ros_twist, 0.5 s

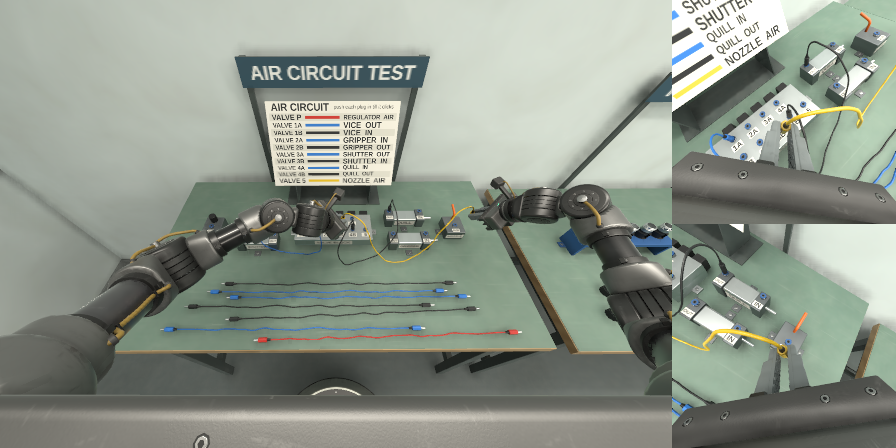R 640 -449 178, 56 20 -80, 64 -71 27, 12. L 624 -15 172, 59 -39 -71, -74 -61 -28, 12. Base. Head 0 52. Camera 126 0 777, 62 0 -78, 0 -100 0

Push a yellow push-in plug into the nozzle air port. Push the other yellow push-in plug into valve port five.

right_twist: {linear: {x: 0.031, y: -0.011, z: 0.018}, angular: {x: 0.49, y: 0.11, z: -0.35}}
right_gripper: {position: 0.000}
left_twist: {linear: {x: 0.032, y: -0.149, z: 0.017}, angular: {x: -0.27, y: 0.38, z: 0.35}}
left_gripper: {position: 0.000}
cmd_vel: {linear: {x: 0.000, y: 0.000}, angular: {z: 0.000}}
head: {pan: 0.00, tilt: 0.00}
